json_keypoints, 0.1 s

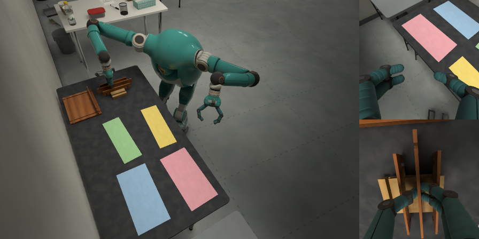R 379 -323 48, 1 1 -100, -60 -80 -1, 0, tips 0 -8 144, 12 8 146, -12 8 146. L 498 422 188, 57 12 -82, 20 -98 0, 56, tips 0 37 134, 12 -36 136, -12 -36 136. Base. Camera 1263 549 1136, -58 -23 -78, -41 91 4
{"right": {"points": [377.8, -324.1, 168.2, 385.1, -315.3, 48.3, 373.1, -331.3, 48.0], "thumb": [0.0, -8.5, 143.8], "index": [11.5, 8.1, 145.8], "middle": [-11.5, 8.3, 145.6]}, "left": {"points": [430.0, 408.2, 286.5, 505.5, 385.1, 188.5, 490.3, 459.2, 188.5], "thumb": [0.0, 36.7, 134.4], "index": [11.5, -36.3, 136.0], "middle": [-11.5, -35.7, 135.7]}, "base": [0.0, 0.0, 0.000]}

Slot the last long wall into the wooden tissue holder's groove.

{"right": {"points": [377.7, -324.1, 194.1, 385.1, -315.3, 74.3, 373.1, -331.3, 74.0], "thumb": [0.0, 17.5, 127.8], "index": [11.5, -14.6, 134.0], "middle": [-11.5, -12.4, 134.0]}, "left": {"points": [429.9, 408.4, 286.5, 505.4, 385.3, 188.5, 490.2, 459.3, 188.5], "thumb": [0.0, 37.6, 134.3], "index": [11.5, -36.0, 135.4], "middle": [-11.5, -35.9, 135.8]}, "base": [0.1, 0.0, 0.000]}
